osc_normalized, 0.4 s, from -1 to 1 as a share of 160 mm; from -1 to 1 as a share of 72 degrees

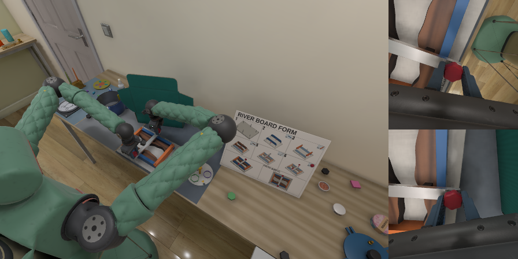R 709 -65 83, 0 0 -100, 99 10 0, 32. L 497 -21 82, 0 0 -100, -100 6 0, 32. Base. Camera 22 -593 1039, 61 25 -75, 36 -93 -1

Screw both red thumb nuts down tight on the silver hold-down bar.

[-0.002, -0.003, -0.005, 0.004, 0.003, -0.069, 0.18, -0.002, 0.000, 0.000, 0.000, 0.000, 0.000, 0.18, 0.000, 0.000, 0.000]
